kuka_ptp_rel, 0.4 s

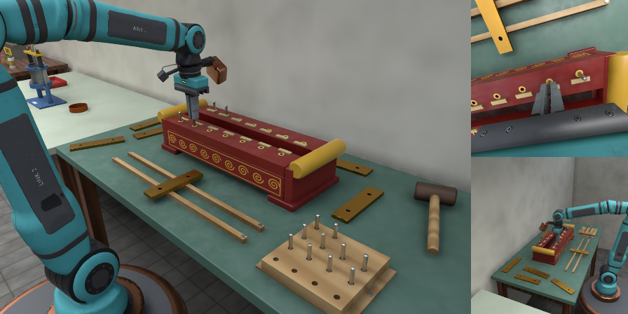R joints -13 -14 118 0 75 10, 494 103 909, 0 0 -100, -6 100 0, 7. Camera -94 -809 1280, 57 70 -43, 76 -65 -3

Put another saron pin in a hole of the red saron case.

PTP_REL {A1 0.01, A2 0.43, A3 1.49, A4 0.00, A5 -1.91, A6 -0.01}
GRIP(0.0)
